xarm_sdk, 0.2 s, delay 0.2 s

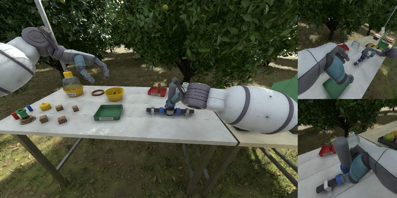R 795 -151 86, 46 48 -75, 72 -69 0, 59, tips 21 18 153, 34 97 155, 9 98 155. L 772 233 260, -37 -57 -74, -84 54 0, 60, tips 21 -18 153, 34 -98 154, 9 -98 154. Base. Head -1 30. Camera 271 -3 422, 86 -2 -51, -3 -100 0
right.set_servo_cartesian([795.2, -151.2, 86.0, 179.7, -41.4, 46.5])
right.set_gripper_position(424)
right.move_thumb(20.8, 18.0, 153.1)
right.move_index(34.3, 97.2, 155.1)
right.move_middle(8.8, 98.2, 155.1)
left.set_servo_cartesian([772.4, 233.3, 259.6, 179.6, -42.5, -122.2])
left.set_gripper_position(426)
left.move_thumb(21.4, -18.0, 153.0)
left.move_index(33.6, -98.0, 154.3)
left.move_middle(8.9, -98.1, 154.1)
base.move(0.0, 0.0, 0.0)
head.move(-1.4, 30.4)

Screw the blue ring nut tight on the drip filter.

right.set_servo_cartesian([796.0, -152.9, 86.3, 179.8, -41.7, 78.8])
right.set_gripper_position(483)
right.move_thumb(21.6, 14.7, 153.2)
right.move_index(33.3, 102.1, 154.1)
right.move_middle(8.8, 102.2, 154.1)
left.set_servo_cartesian([773.1, 234.1, 258.6, 179.5, -42.5, -122.2])
left.set_gripper_position(428)
left.move_thumb(21.5, -17.3, 153.0)
left.move_index(33.5, -98.1, 154.3)
base.move(0.1, 0.0, 0.0)
head.move(-1.3, 30.3)
